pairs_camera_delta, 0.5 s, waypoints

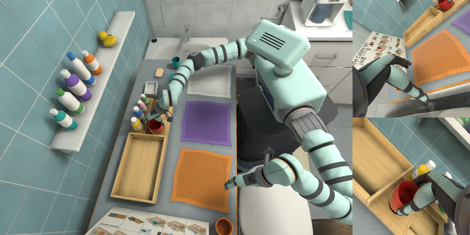R -107 38 946, 11 61 79, -99 5 10, 66, tips 12 -1 105, 18 77 105, 3 77 105. L 236 245 698, 11 49 87, 98 -21 -1, 81, tips 13 10 103, 18 -89 104, 3 -89 105. Base. Camera 1693, -11 -49 -86

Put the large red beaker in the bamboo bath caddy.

R: position x=+0 y=+1 z=+6 rotation rx=-0.1 ry=+0.0 rz=+0.0 grip=-15 thumb thumb_x=+1 thumb_y=+13 thumb_z=+1 index index_x=-1 index_y=-10 index_z=+0 middle middle_x=+1 middle_y=-5 middle_z=+0 | L: position x=+0 y=+0 z=+0 | base forward=+0 left=+0 turn_left=+0.0
